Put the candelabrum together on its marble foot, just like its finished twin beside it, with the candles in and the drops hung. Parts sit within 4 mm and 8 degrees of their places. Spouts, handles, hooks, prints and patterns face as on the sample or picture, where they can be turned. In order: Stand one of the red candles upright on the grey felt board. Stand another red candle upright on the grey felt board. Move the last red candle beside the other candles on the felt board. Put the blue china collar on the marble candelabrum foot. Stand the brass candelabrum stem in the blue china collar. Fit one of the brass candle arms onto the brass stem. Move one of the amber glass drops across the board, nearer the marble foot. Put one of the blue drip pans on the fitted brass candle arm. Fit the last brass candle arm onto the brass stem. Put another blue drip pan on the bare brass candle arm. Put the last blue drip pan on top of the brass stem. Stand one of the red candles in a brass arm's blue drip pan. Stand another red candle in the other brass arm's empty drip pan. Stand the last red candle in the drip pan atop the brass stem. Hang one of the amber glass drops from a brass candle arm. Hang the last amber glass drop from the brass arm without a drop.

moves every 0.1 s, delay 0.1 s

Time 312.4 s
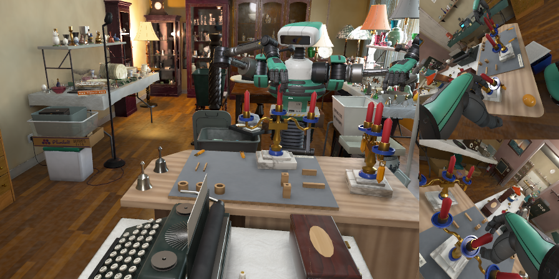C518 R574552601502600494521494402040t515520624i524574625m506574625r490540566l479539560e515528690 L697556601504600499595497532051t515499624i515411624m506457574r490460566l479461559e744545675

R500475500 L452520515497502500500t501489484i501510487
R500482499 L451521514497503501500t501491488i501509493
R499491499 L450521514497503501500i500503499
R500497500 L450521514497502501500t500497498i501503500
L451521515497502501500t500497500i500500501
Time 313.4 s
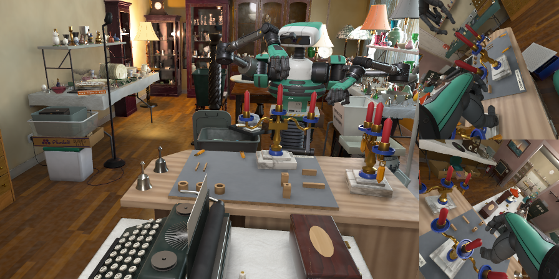C518 R574541601502600494521493403040t515520624i524574625m506574625r490540566l479539560e518524689 L644579616504599488597499523021t516479606i517429607m507457574r490460566l479461559e738546665

L452521514497503500500i499498500
L451521513497502501500i499497501m500500501e471499472
L451522511496502501500
L451523508496503500500
L451524506497503500500
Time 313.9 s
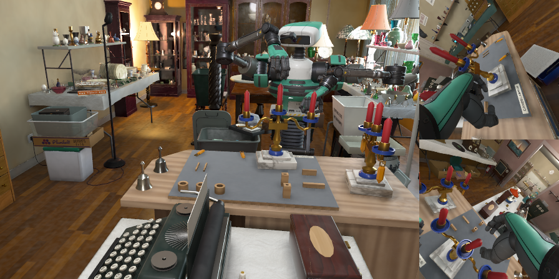C518 R574541601502600494521493403040t515520624i524574625m506574625r490540566l479539560e518524689 L617590623503598482598500519020t516478606i517428608m506457574r490460566l478461559e722547649

L451524504497502501500e457507477
L452525502496502501500e455507481
L452525500496502500500e454510484
L452525499496502500500e451512487
Re501499500 L452527499496502500500e451514491
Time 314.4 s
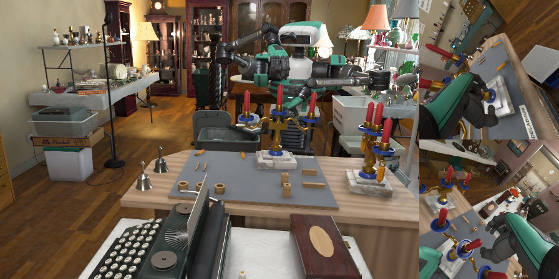C518 R574540601502600494521493403040t515520624i524574625m506574625r490540566l479539560e518524689 L590604624502597477599501514020t516478606i517428608m506457574r490460566l478461559e697551637

L451525499496502501500e452516496
L451524499496502501500e452514500
L452526499496502500500
L453526498496502500500
L453525498496502501500
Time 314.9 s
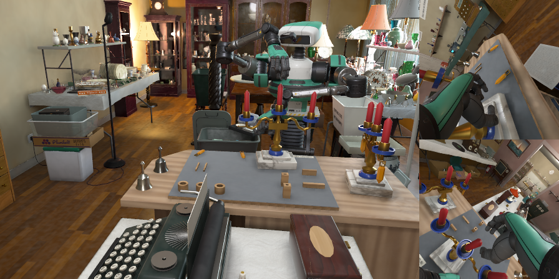C518 R574541601502600494521493403040t515520624i524574625m506574625r490540566l479539560e518523690 L563618624502596471600501510020t516478606i517428608m506457574r490460566l478461559e670559636

L454524498497502501500
L461524498497502500500e462522518
L472524498497501500500e472528518
L485522498e486528515
L496518498e495522510
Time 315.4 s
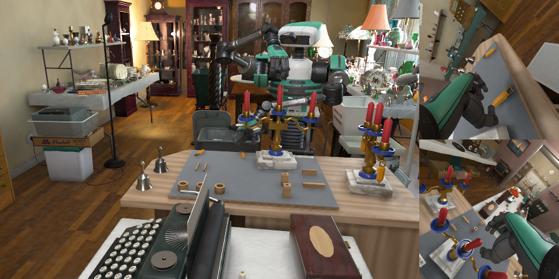C518 R574541601502600494521493402040t515520624i524574625m506574625r490540566l479539560e518524690 L541632624501594467600501506020t516478606i517428608m506457574r490460566l478461559e648570644

L501510498e500512505
hold
hold
hold
hold
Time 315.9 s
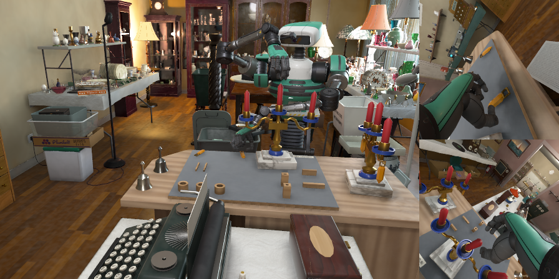C518 R575541601502600494521493403040t515520624i524574625m506574625r490540566l479539560e518524690 L540636624500594466600502506020t516478606i517428608m506457574r490460566l478461559e647576647

L500501500
L501504499500501500500
L502507498
L503508498
L502508499e502509503
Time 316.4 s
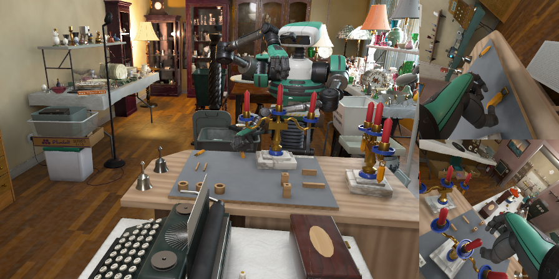C518 R574541601502600494521493403040t515520624i524574625m506574625r490540566l479539560e518524690 L540638623500594466600502505020t516478606i517428608m506457574r490460566l478461559e647577647

L501509499e501512505
L500509500e500510505
L500508501
L500508500
L500505500
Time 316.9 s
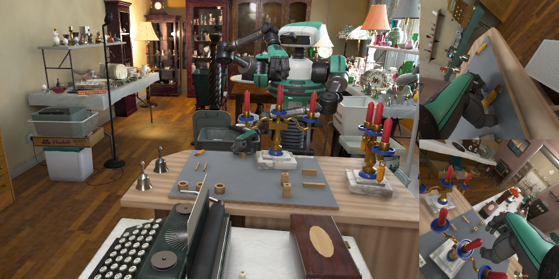C518 R574541601502600494521493403040t515520624i524574625m506574625r490540566l479539560e518524690 L541643623500594466600502505020t516478606i517428608m506457574r490460566l478461559e647581649

hold
L500503500500500500500
Lt501499501
hold
L500502500
L500501500
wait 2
L500501500t501495500i501505500
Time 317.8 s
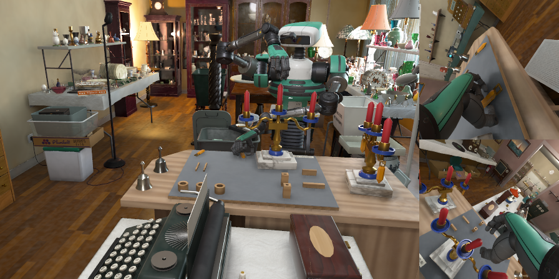C518 R574541601502600494521493403040t515520624i524574625m506574625r490540566l479539560e518524690 L541643623500594466600502505020t516478606i517429608m506457574r490460566l478461559e647582649

hold
Li501505500
L500500500i500505500
Li500505500
L500501500t500498500i500505500
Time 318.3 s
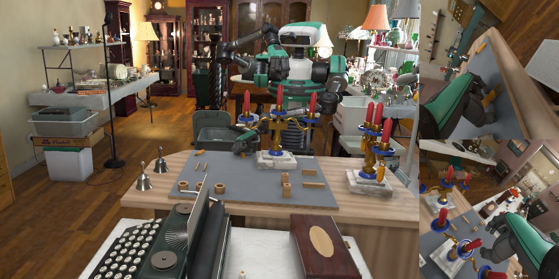C518 R574541601502600494521493403040t515520624i524574625m506574625r490540566l479539560e518524690 L541643623500594466600502505012t517473606i517435608m506457574r490460566l478461559e647582649

Lt500497500i500505500
Lt501496500i501505500
R500500500 L501501500t500499500i500503500
Lt500499499i500502499r500500499
L502501500t500498498i500503498m500500497r500500497l501499498
Lt501497498i501504498
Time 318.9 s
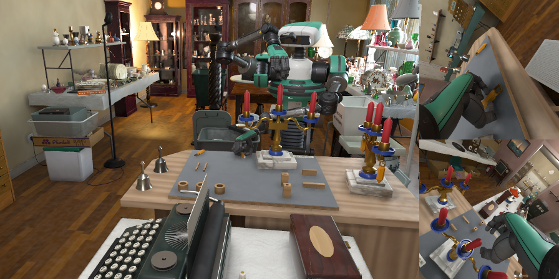C518 R574541601502600494521493403040t515520624i524574625m506574625r490540566l479539560e518524690 L540643623499594466600502505009t517471607i518438608m506457574r490460566l478461559e647582649

Lm500500497r500500497l501500497
Lt500498500m500500497r500500497l500500498
Lm500500497l500500498
Lm500500497r499499498l500499498
Lm500499498
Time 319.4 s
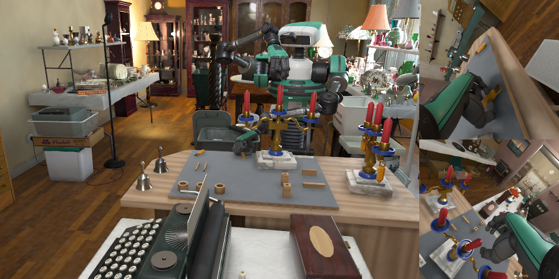C518 R574541601502600494521493403040t515520624i524574625m506574625r490540566l479539560e518524690 L541643623500594466600502505007t518470606i518438608m506457569r491460562l479461556e647582649

Lr500499498e500505503
L499500500e501514507
Le501521512
Le501523514
Le500521516
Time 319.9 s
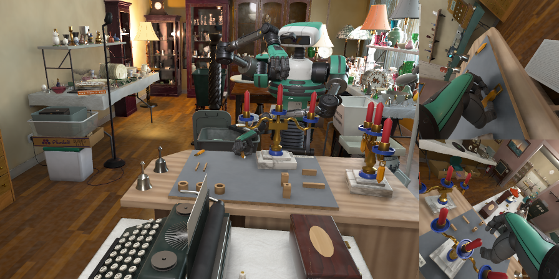C518 R574541601502600494521494402040t515520624i524574625m506574625r490540566l479539560e518524690 L541643623500594466600502505007t517469607i518438608m506456567r490459559l479460554e647587652

Le499518515
hold
hold
L500499499
L500492500
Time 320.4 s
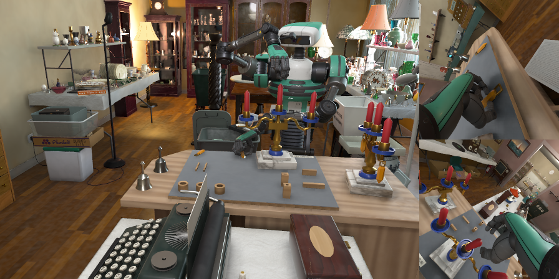C518 R574541601502600494521493403040t515520624i524574625m506574625r490540566l479539560e518524690 L541643623500594466600502505007t517469607i518438608m506456567r490459559l479460554e647594657

L501484500t500499499r499499500e504492492
L505479500501499502500e509494491
L512478501503498503500m500500501e517502493
L527478502506495506500r500500501
L541479504509493508500l500500501
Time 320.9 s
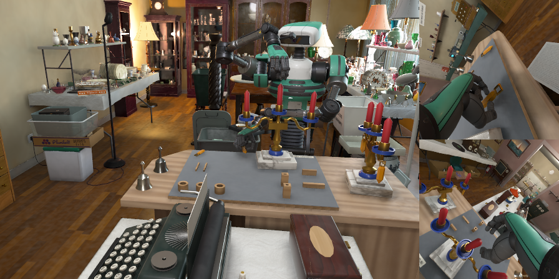C518 R574541601502600494521493403040t515520624i524574625m506574625r490540566l479539560e518524690 L543635623498595468600504506008t518470607i518438608m506456567r490458559l479460554e651592654

L548479504511492510500
L550479504511491511500
L551479505512491510500
L551479505512491510500r500500499l501500499
L550479505512491510500m500500499
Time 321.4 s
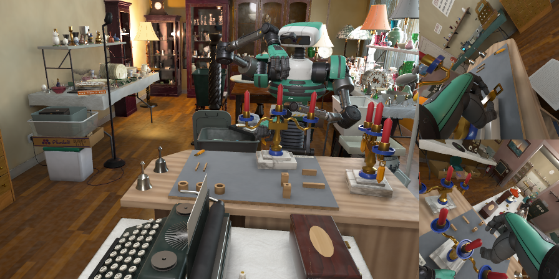C518 R575541601502600494521493403040t515520624i524574625m506574625r490540566l479539560e518524690 L568624626483597484595520524008t518470607i518438608m506456568r490459560l478460555e679601654

L550479505512491511500
L551480504512491511500
L551480504512492510500e555490520
L551479505512492510500
L550480505512491511500
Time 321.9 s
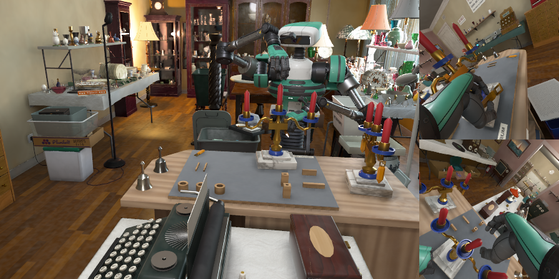C518 R574541601502600494521493403040t515520624i524574625m506574625r490540566l479539560e518524690 L594612629465594500584531544008t518470607i518438608m506456567r490459560l479460554e709601663

L549482504512491511500
L545483501512491511500
L535487495512491511500
L525493489512491511500
L517498483512491511500
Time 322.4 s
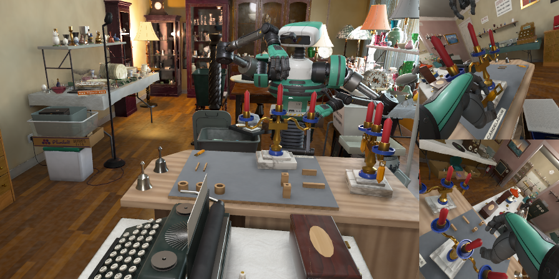C518 R575541601502600494521493403040t515520624i524574625m506574625r490540566l479539560e518524690 L618603631445583511568536564008t518470607i518438608m506456567r490459560l479460554e735587678

L512501480512491511500
L508503479511491511500
L505504478511490511500
L504505478511490511500
L504505478511491512500
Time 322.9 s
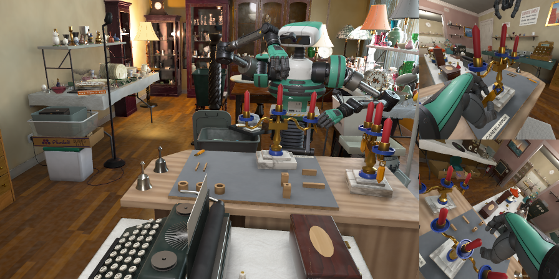C518 R574541601502600494521493403040t515520624i524574625m506574625r490540566l479539560e518524690 L623602621427566517548532582008t518470607i518438608m506456567r490459560l479460554e738585683

L504505478511491511500
L504505478511491511500
L504505478511491511500
L504505479512490511500
L504505479512490511500
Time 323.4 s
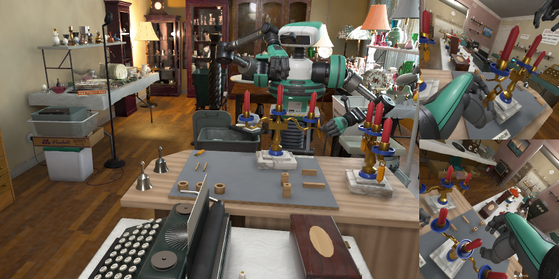C518 R574541601502600494521493403040t515520624i524574625m506574625r490540566l479539560e518524690 L625604609412545515527521594008t518470607i518438608m506456567r490459560l479460554e733593684

L503505480510491510500
L500504482509492509500
L497504485508493508500
L492504490505496506500
L489504496503498503500
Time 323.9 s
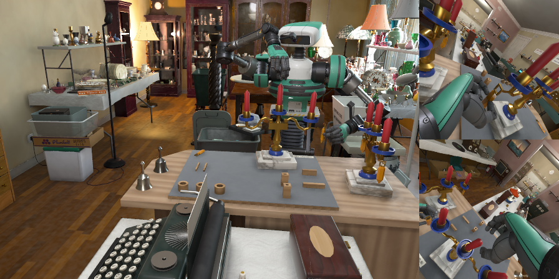C518 R574541601502600494521493403040t515520624i524574625m506574625r490540566l479539560e518524690 L625606598404526507509505599008t518470607i518438608m506456567r490459560l479460554e728599683

L492502499
L497500500500499500500i500503499
L500500500m500500501
hold
L500500501500500499500r500500501l500500501
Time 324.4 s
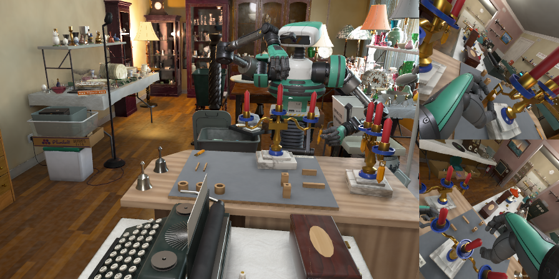C518 R574541601502600494521493403040t515520624i524574625m506574625r490540566l479539560e518524690 L622607597403522506507503600008t518470607i518438608m506456567r490459560l479460554e726601682

L499501503501501494500e507490493
L497502504501502490500
L495501503501501491500
L493501502
L492500501500500499500
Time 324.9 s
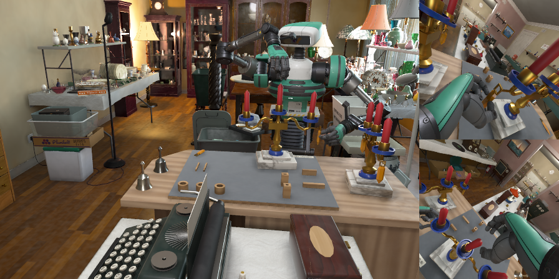C518 R574541601502600494521493403040t515520624i524574625m506574625r490540566l479539560e518524690 L621608598406533507508501600008t518470607i518438608m506456568r490459561l478460555e727598679

L491500501
L491501501
L492502501
L493503501
L494504501
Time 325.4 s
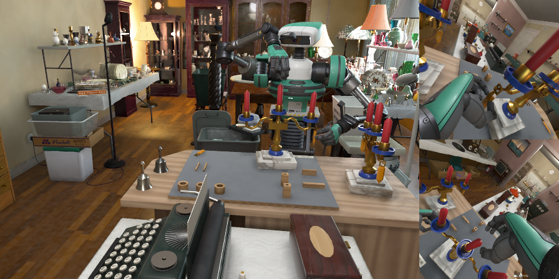C518 R574541601502600494521493403040t515520624i524574625m506574625r490540566l479539560e518524690 L616609598406534507508501600008t518470607i518438608m506456568r490459561l478460555e723602679

L497503501
L499501500
hold
hold
hold
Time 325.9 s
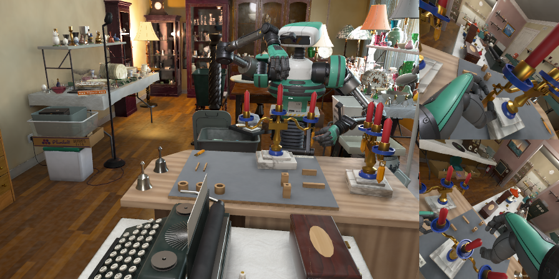C518 R574541601502600494521493403040t515520624i524574625m506574625r490540566l479539560e518524690 L614610598406534507508501600008t518470607i518438608m506456568r490459561l478460555e722603679

hold
Li500502499
Lt500500501i500501500
Lt500501500i500499500
Lt500502500i500498500
Lt500503501i500497500
Lt500503500i500497500
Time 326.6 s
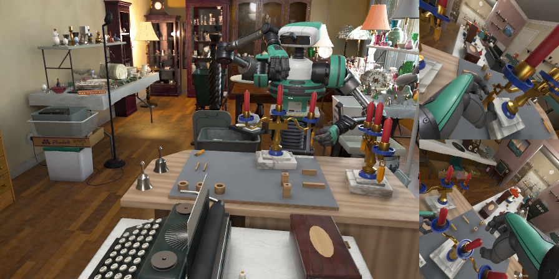C518 R574541601502600494521493403040t515520624i524574625m506574625r490540566l479539560e518524690 L615610598406534507508501600010t518471607i518436608m506456568r490459561l478460555e722603679

Lt499507499i499492499m500500502r500500502l500500502
Lt499505499m500501504
Lm500501505r500500502
Li500499500m500500504r500500502l500500502
Lr500500502
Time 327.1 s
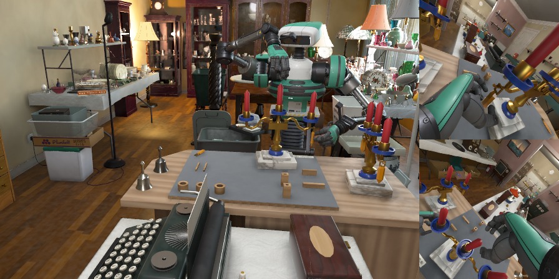C518 R574541601502600494521493403040t515520624i524574625m506574625r490540566l479539560e518524690 L615610598406534507508501600020t517478607i517428607m506457572r490459563l478460557e722603679

Lr500500502
Lm500500501
Lr500501501l501501501
Lr500501501
Rt500499501i500502501m500499500
Rt500492502i499510502m499491496
Rt500482501i496520501m499476479
Rt500476499i494522499m500471460
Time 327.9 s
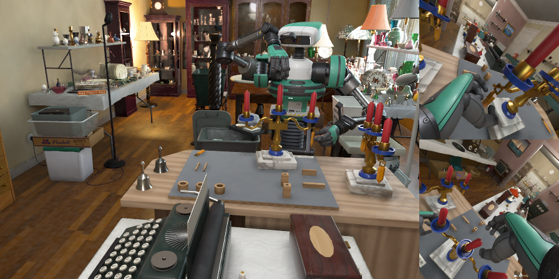C518 R574541601502600494521493403045t515514626i523581627m506568622r490540566l479539560e518524690 L614610598406534507508501600021t517478607i517428607m506456574r490460566l479461559e722603679

Rt500477497i494518497m500481461
Ri495512497m501494477
Rm501498491
Rm500500495
Rm500501496
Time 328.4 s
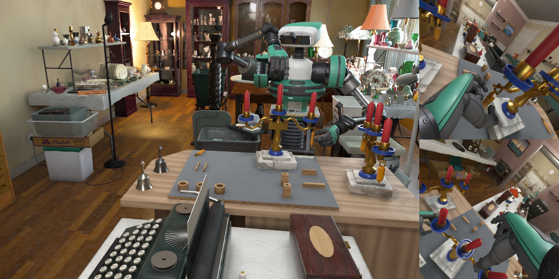C518 R574541601502600494521493403071t515488623i515606624m506542578r490540566l479539560e518524690 L614610598406534507508501600021t517478607i517428607m506456574r490460566l479461559e722603679

hold
Re500505497
Re500513492
Re501519488
Re502522487
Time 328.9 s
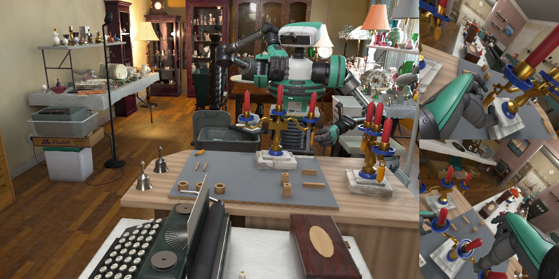C518 R574541601502600494521493402072t515488623i515606624m506544575r490540566l479539560e518527688 L615610598406534507508501600021t517478607i517428607m506456574r490460566l479461559e722603679

R501500500e504523486
Re505522487
R500499500e506522487
Re505517491
hold
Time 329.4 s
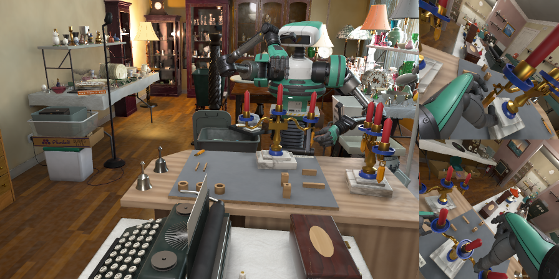C518 R574541601502600494521494402072t515488623i515606624m506544575r490540566l479539560e520539681 L615610598406534507508501600021t517478607i517428607m506456574r490460566l479461559e722602679

hold
hold
hold
hold
R498500500t500502501i500496502 L502499500
R489502500500504500500t500511502i500489502 L510498499
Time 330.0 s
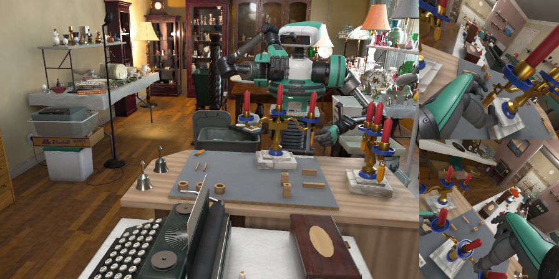C518 R574541601501600494521494403072t515488623i515606624m506544575r490540566l479539560e521540680 L615610598406534507508501600021t517478607i517428607m506456574r490460566l479461559e722603679

R478504500501510500500t500515501i500489501 L519496499
R468506500501514501500i500491500 L520495499
R461508500501517501500i500495498 L516496499
R458509500502518501500i500492490 L509498500
R457509500502518501500t500500497i500489483
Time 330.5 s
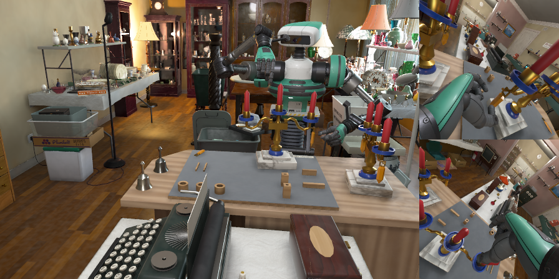C518 R559544601499600495498495400047t515504625i515589625m506544575r490540566l479539560e516542685 L623609598406534507508501600021t517478607i517428607m506456574r490460566l479461559e728597680

R457509499502518501500t500505493i501490484
R457509499502518501500t501511485i502490492
R458509499501518502500t501510485i501496498e492499510 L500499500
R458508500501519502500t500510489i500496500
R458508500502519501500t499500500i500498499
